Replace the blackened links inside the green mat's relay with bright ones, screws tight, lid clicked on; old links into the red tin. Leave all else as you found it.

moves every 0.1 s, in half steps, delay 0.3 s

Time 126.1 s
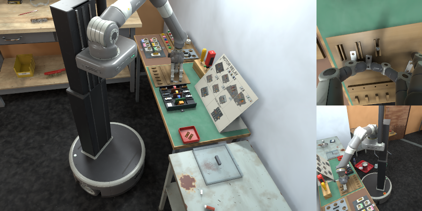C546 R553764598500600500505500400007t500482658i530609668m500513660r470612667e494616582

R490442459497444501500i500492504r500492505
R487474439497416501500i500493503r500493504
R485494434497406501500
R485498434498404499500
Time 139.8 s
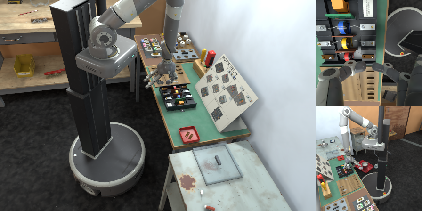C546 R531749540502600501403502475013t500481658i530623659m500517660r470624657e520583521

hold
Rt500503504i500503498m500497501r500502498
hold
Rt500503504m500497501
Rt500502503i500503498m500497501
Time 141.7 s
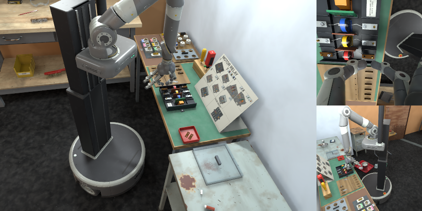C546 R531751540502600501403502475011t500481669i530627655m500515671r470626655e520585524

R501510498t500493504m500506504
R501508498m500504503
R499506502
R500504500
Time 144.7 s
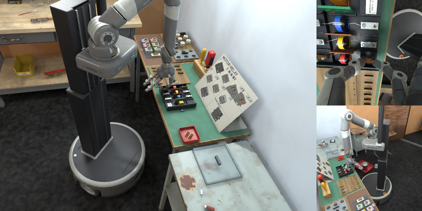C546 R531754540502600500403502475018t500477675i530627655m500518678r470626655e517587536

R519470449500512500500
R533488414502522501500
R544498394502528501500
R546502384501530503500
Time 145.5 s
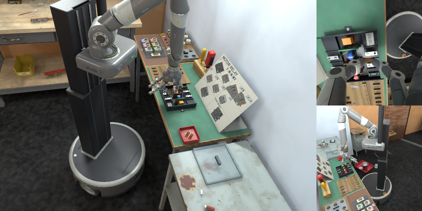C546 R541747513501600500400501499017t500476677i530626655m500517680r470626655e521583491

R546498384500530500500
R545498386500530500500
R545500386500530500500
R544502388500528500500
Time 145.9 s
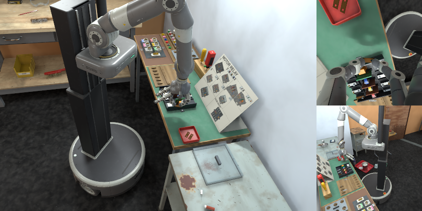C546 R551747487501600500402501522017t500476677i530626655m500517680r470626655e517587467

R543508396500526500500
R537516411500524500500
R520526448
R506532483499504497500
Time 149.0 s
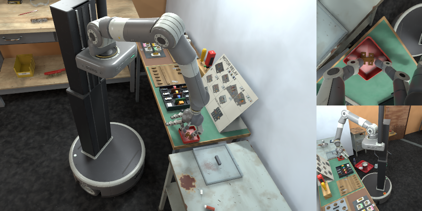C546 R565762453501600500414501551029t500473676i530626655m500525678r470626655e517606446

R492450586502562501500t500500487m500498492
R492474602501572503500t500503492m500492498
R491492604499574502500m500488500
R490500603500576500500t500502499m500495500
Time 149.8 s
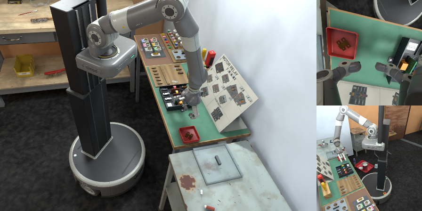C546 R563748483501600500475500597032t500468657i530625657m500524660r470624657e522589477

R487500626500590500500t500499499m500499499
R488498624500592500500t500501500m500499500
R488498624502592501500t500500499m500498499
R487500629502592501500t500501500m500500501
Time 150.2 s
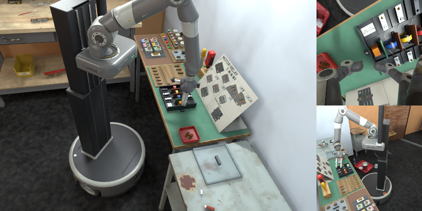C546 R560748510500600500542500591024t500474658i530625657m500521660r470624657e525587504

R487500629500592500500t500502499m500498499
R487500630500594500500t500501500m500501500
R486500632500596500500t500502500
R486500632501596498500
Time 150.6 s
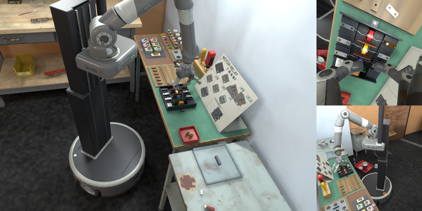C546 R558748542500600500595500531023t500474658i530625657m500520660r470624657e520588531

R487500633501596498500t500502500
R486500632500596500500
R487500630500594500500
R488502627501592498500
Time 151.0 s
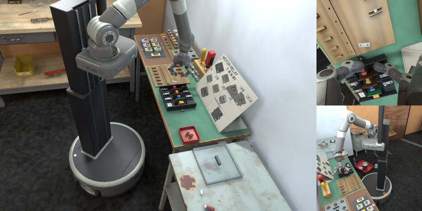C546 R555748568500600500594500465022t500476658i530625657m500521660r470624657e508593557

R490522610501580498500
R492552586501560498500
R495564549501536498500
R500556518501516498500
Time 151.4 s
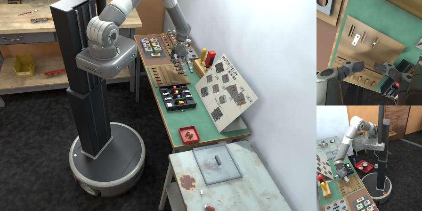C546 R552750600499600500541500409021t500477658i530625657m500521660r470624657e493605578

R502534501
R500514496
hold
hold
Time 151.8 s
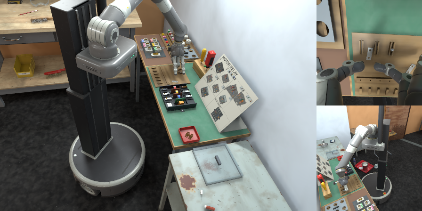C546 R552761607500600499524499403021t500477658i530625657m500521660r470624657e492617583

hold
hold
hold
hold
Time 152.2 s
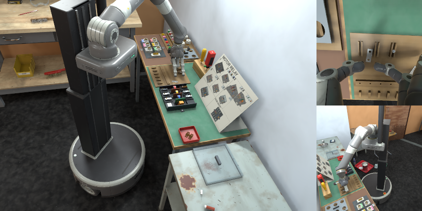C546 R552762607500600500524500403021t500477658i530625657m500521660r470624657e492617583

R500498500
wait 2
R501502498
R501516498
R500530500
R500530500
R500518500
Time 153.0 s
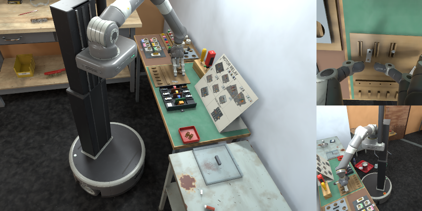C546 R552763606500600500524500403021t500477658i530625657m500521660r470624657e493618583

R500508500
hold
hold
hold
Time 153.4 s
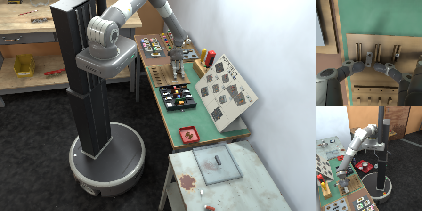C546 R552768607500600500524500403021t500477658i530625657m500521660r470624657e494622584

Rt500504500m500495500
hold
Rt500504500
Rt500504500m500495500
Rm500495500
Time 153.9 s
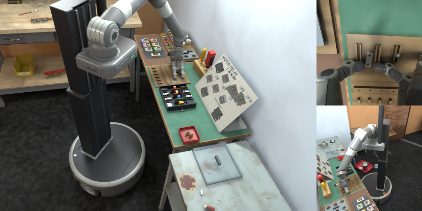C546 R552768607500600500524500403016t500479658i530625657m500518660r470624657e494622584

Rt500503500m500495500
Rt500504500m500495500
Rt500500499m500499499
Rt500502498i500498501m500496497r500497502
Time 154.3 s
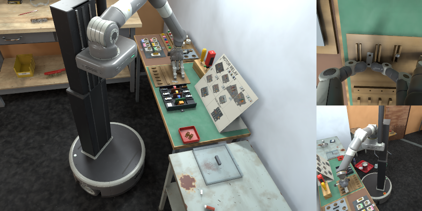C546 R552768607500600500524500403008t500482658i530625657m500513660r470624657e494622584

Rt500503497i500494505m500492495r500493506
Rt500505497i500492506r500492506
Ri500492506m500491495r500492506
R501496498t500506497i500492506r500492506
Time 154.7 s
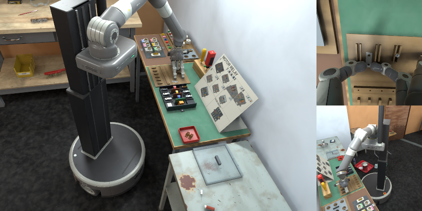C546 R552768607500600500524500403008t500482658i530622659m500513660r470622659e494622584

R500492500i500492506r500492505
R500476500i500492505r500492505
R498450499i500492505r500492505
R497426494500492500500i500492505r500492505
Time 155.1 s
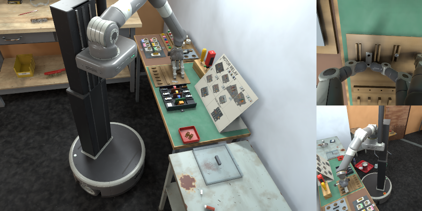C546 R552767607500600500524500403007t500482658i530614666m500513660r470613665e494621584

R495412484500478500500i500492505r500493504
R493428465499454502500i500492505r500493504
R486462443497424501500i500492504m500491496r500493504
R482488430497406501500
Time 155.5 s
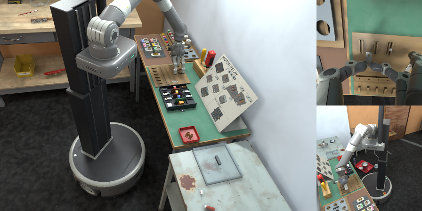C546 R551752605501600500532500405007t500482658i530604672m500513660r470604671e491608580

R481496427498402499500r500494503
R481498427498400499500i500497501m500491495
R480500429497400501500
R481500427498402499500
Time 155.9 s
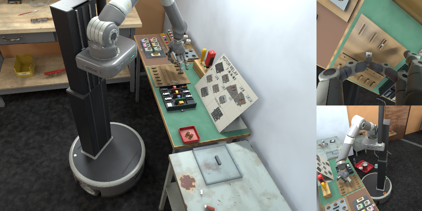C546 R548747591502600500584498446007t500482658i530596676m500513660r470597675e497595569

R481500427500402500500
R481500427500402500500
R481500427500402500500
R481500427500402500500
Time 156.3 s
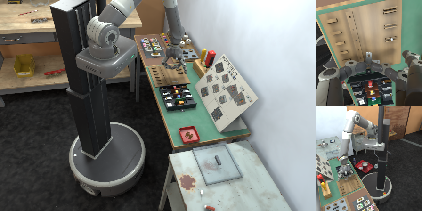C546 R543747573503600501595497531007t500482658i530594676m500513660r470594676e506588553

R481500427500402500500
R481498427500402500500
R481500427502402501500
R483512433502410501500
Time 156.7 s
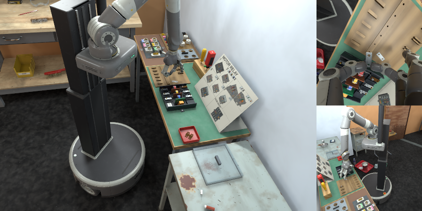C546 R539747559502600503554496584007t500482658i530594676m500513660r470594676e514584537

R487534439500420500500
R488546458500444500500
R496546482500476500500
R500532496
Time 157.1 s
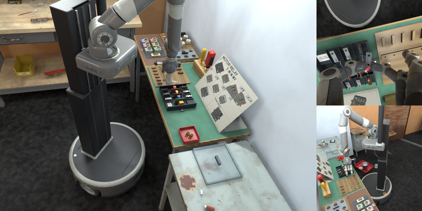C546 R535750544500600505486495599007t500482658i530594676m500513660r470594676e521585524

R500514500
hold
R500500500500500500500
R500500500
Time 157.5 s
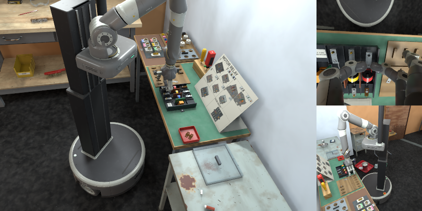C546 R535757542499600505476495597007t500482658i530594676m500513660r470594676e524591525

hold
R498502499
R498506499500498500500
R500510500
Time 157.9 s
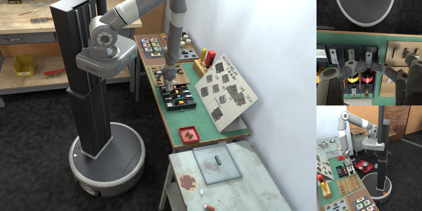C546 R535758542499600505475495597007t500482658i530594676m500513660r470594676e524591525

R500510500
R500508500
R501508498
R501508498
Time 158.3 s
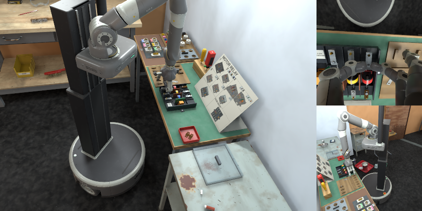C546 R535759542499600505475495597007t500482658i530594676m500513660r470594676e525593526

hold
R500506500
hold
hold
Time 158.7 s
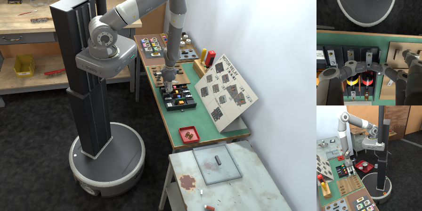C546 R535760541499600504475496597007t500483658i530594676m500513661r470594676e525593528

R500494500
R499484497
R499486497
hold
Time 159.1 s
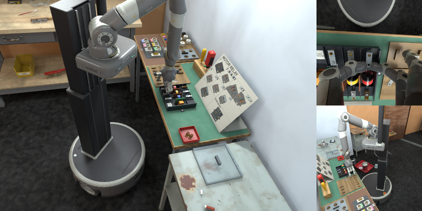C546 R535759541499600504475496597007t500482658i530594676m500513661r470594676e525593528

hold
hold
hold
hold
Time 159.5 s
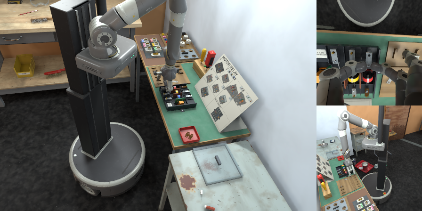C546 R535758541499600505475495597007t500482658i530594676m500513661r470594676e524591525

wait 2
R499504502
R499510502
R500510500
R503508499
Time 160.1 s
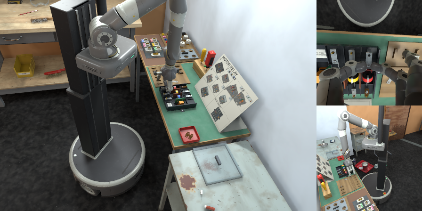C546 R535758541499600505475495597007t500482658i530594676m500513661r470594676e525591526

R501508498
R500508500
hold
Rt500505498m500490494
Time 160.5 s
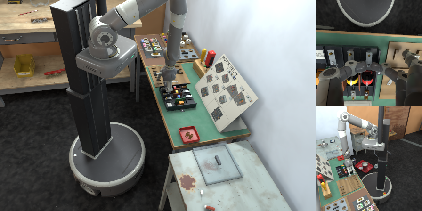C546 R535760541499600505475495597007t500483658i530594676m500513661r470594676e525593527

hold
hold
R500494500
R498484499
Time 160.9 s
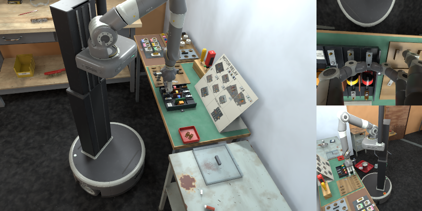C546 R535760541499600504475496597007t500483658i530594676m500513661r470594676e525593528

R499486497
hold
hold
hold
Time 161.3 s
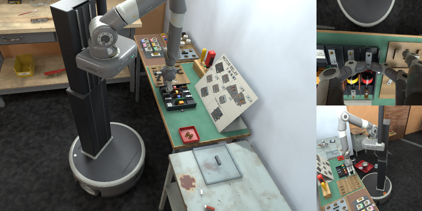C546 R535758541499600505475495597007t500482659i530594676m500512660r470594676e524591526

hold
R499504502
R498508504
R499510502
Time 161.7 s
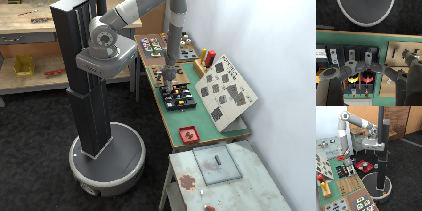C546 R535758541499600505475495597007t500482659i530594676m500512660r470594676e524591525

R502508501
R501508498
R500508500
hold
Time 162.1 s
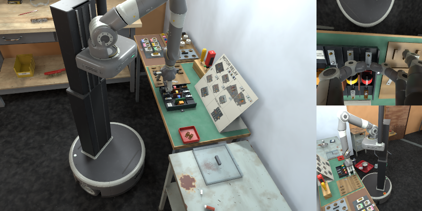C546 R534759542499600505475495597007t500482659i530594676m500512659r470594676e525593527

hold
R500494500
R498486499
R499486497t500507496m500492496
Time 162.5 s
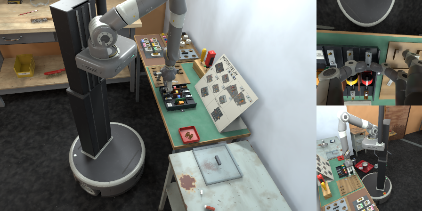C546 R534760542499600504475496597007t500482659i530594676m500512659r470594676e525593528

hold
R500500500
hold
hold
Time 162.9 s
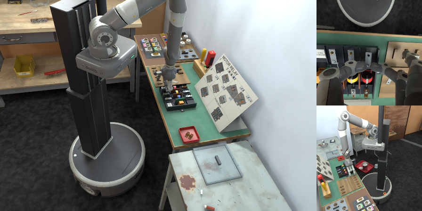C546 R534757542499600505475495597007t500482659i530594676m500512659r470594676e524591526

hold
R497500501497500494500
R497502501494502486500
R496502503494504486500
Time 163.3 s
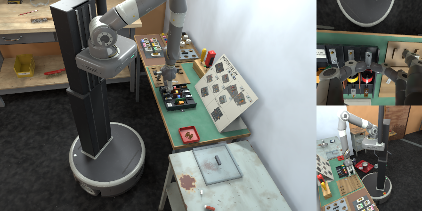C546 R534758542499600505475495597007t500482659i530594676m500512660r470594676e524591526

R499502502495502488500
R502504496
R501508498499500497500
R499510502
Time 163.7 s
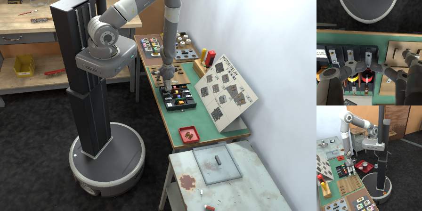C546 R534758542508600501476501597007t500482659i530594676m500512660r470594676e517591544

R500508500
R500504500
hold
Rt500507495m500493497
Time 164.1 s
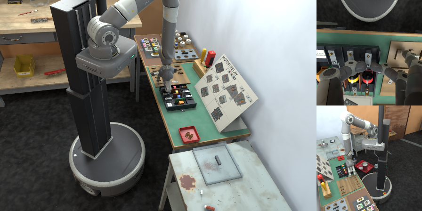C546 R534760542509600501476502597007t500482659i530594676m500512660r470594676e516593546

hold
Rt500505497m500494498
R500500500t500502499m500498499
Rt500499500m500500499
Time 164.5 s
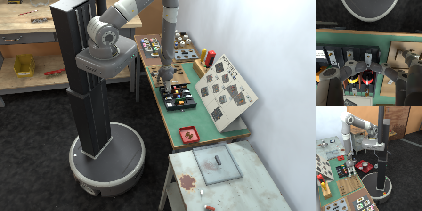C546 R534760542509600500476502597007t500482659i530594676m500512660r470594676e516593547

Rt500497500m500502499
Rt500496500m500504499
Rt500494500i500506497m500507500r500506497
Rt500497500i500516491r500517491
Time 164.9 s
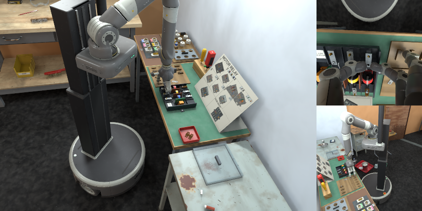C546 R534760542509600501476502597008t500481658i530594676m500513660r470594676e516593547

Ri500517491r500520489
Ri500516490m500504501r500519488
Ri500513491r500515489
Ri500512491m500504502r500510492
